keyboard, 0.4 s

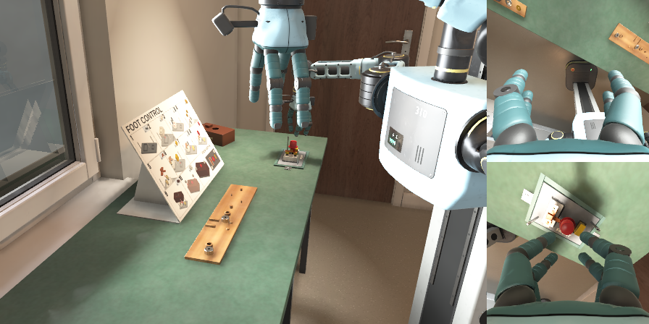R 212 506 1498, 0 100 0, -28 0 96, 34, tips 19 -25 131, 19 25 131, -19 25 131, -19 -25 131. L 51 165 601, 0 100 0, -20 0 98, 112, tips 19 66 131, 19 -66 131, -19 -66 131, -19 66 131. Base. Camera 617, 1 39 92, 100 -2 0

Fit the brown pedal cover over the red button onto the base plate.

R> r8 w1 x1
